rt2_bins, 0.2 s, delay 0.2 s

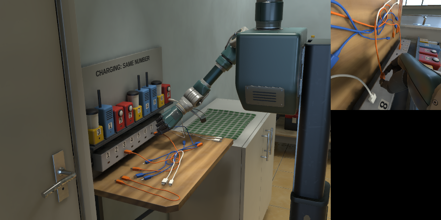R 561 -269 67, 77 1 -63, -11 99 -12, 5, tips 16 33 124, 16 60 125, 7 46 62, -10 43 56, -22 42 51. Base. Camera -146 1043 625, 43 -85 -29, -90 -44 -3

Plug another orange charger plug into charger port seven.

0 128 128 128 128 128 128 255 128 128 128 128 128 128 128 128 128 128 128 128 128 128 128 128 128 128
